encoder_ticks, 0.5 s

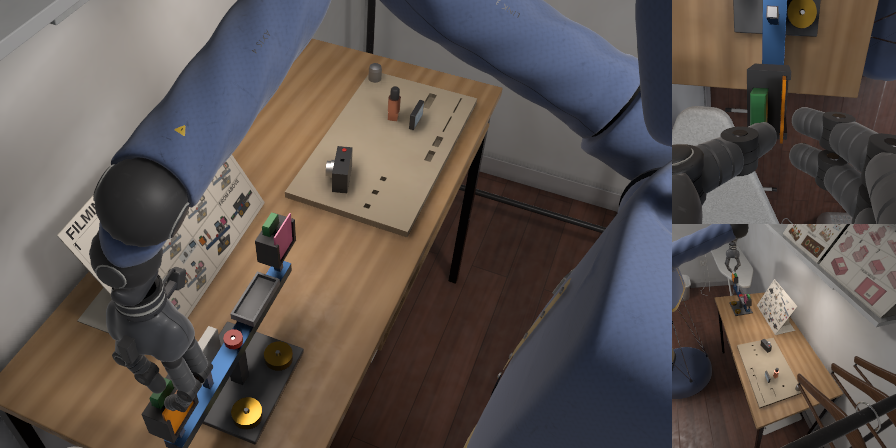R joints 116 -11 -99 99 -70 23 7, 519 340 285, -3 2 -100, -96 -28 2, 10, tips 0 -17 177, 15 15 178, -15 16 178. Torso joints 714. Base. Camera 21 590 1156, 43 -52 -73, -77 -64 0
3363,1919,920,3180,1256,2311,2125,10,0,-17,177,15,15,178,-15,16,178,714,0,0,2048

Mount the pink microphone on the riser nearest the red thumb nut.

3366,1937,915,3202,1262,2310,2128,25,0,-26,177,15,24,178,-15,25,178,713,0,0,2048
